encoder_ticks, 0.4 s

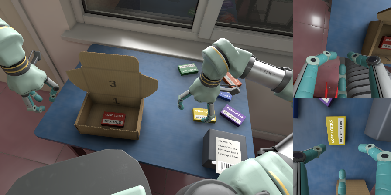R joints 95 83 -92 126 -124 111 60, 339 -408 81, 0 1 -100, -60 80 1, 84, tips 0 -50 146, 44 25 146, -43 25 147. L joints 113 24 -111 103 -98 90 -31, 472 88 136, 0 1 -100, 23 -97 -1, 29, tips 0 23 147, 19 -11 147, -20 -11 146. Torso joints 202. Base. Camera 65 -124 620, 55 -19 -81, -29 -96 2
3124,2996,997,3484,636,3311,2731,84,0,-50,146,44,25,146,-43,25,147,3338,2319,788,3220,933,3077,1700,29,0,23,147,19,-11,147,-20,-11,146,202,0,0,2048

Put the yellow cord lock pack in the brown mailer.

3069,3036,971,3424,624,3226,2672,85,0,-50,146,44,25,146,-43,25,147,3338,2319,788,3220,932,3077,1699,29,0,22,147,19,-11,147,-20,-11,146,202,0,0,2048
